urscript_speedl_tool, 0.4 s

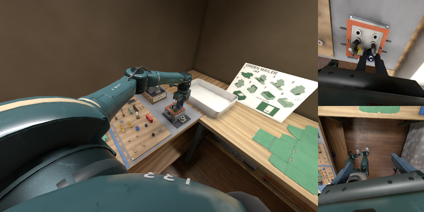R 452 86 -8, 0 100 0, 79 0 -62, 110. L 145 489 544, 0 100 0, 80 0 60, 22. Base. Head 38 42. Camera 579, 0 67 74, 100 0 0

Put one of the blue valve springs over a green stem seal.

speedl(in_tool([0.000, 0.000, 0.000, 0.00, 0.00, 0.00]), a=5) # right
rq_move(0) # right
speedl(in_tool([0.000, 0.000, 0.005, 0.01, -0.02, 0.02]), a=5) # left
rq_move(180) # left
set_base([0.000, 0.000, 0.000])
set_head([0.00, 0.00])
